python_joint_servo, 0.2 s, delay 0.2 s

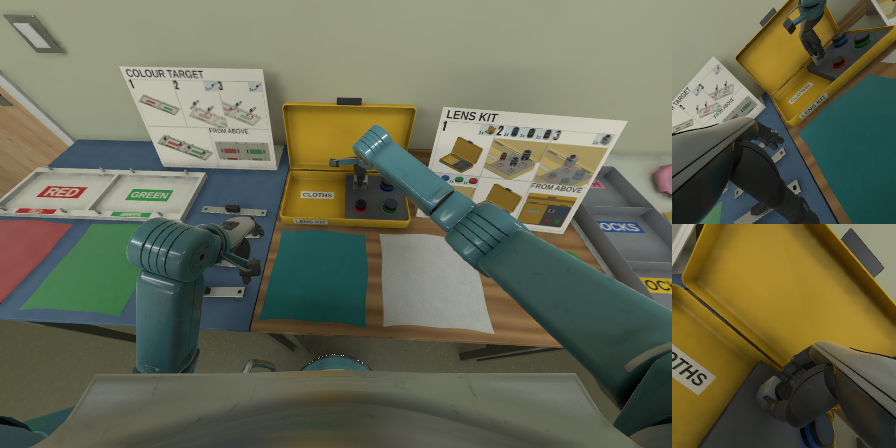R joints 62 4 -52 57 15 -69 49, 659 -76 62, 0 0 -100, 99 -11 0, 24, tips 16 29 124, 22 67 125, 4 69 125. L joints 7 9 -15 144 -1 -108 17, 370 184 112, -4 0 -100, -100 0 4, 96, tips 15 12 123, 21 -106 124, 4 -106 125. Torso joints 312. Base. Head 0 55. Camera 139 0 557, 57 0 -82, 0 -100 0
right.servo_j([1.082, 0.068, -0.901, 0.997, 0.260, -1.207, 0.849])
right.gripper.move(0.024)
right.move_thumb(0.016, 0.029, 0.124)
right.move_index(0.022, 0.067, 0.125)
right.move_middle(0.004, 0.069, 0.125)
left.servo_j([0.128, 0.156, -0.264, 2.510, -0.024, -1.893, 0.298])
left.gripper.move(0.096)
left.move_thumb(0.015, 0.012, 0.123)
left.move_index(0.021, -0.106, 0.124)
left.move_middle(0.004, -0.106, 0.125)
torso.move(0.312)
base.move(0.000, 0.000, 0.000)
head.move(-0.001, 0.960)

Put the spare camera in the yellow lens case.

right.servo_j([1.074, 0.060, -0.904, 0.970, 0.253, -1.182, 0.853])
right.gripper.move(0.010)
right.move_thumb(0.018, 0.053, 0.115)
right.move_index(0.021, 0.050, 0.120)
right.move_middle(0.004, 0.062, 0.122)
head.move(0.000, 0.960)
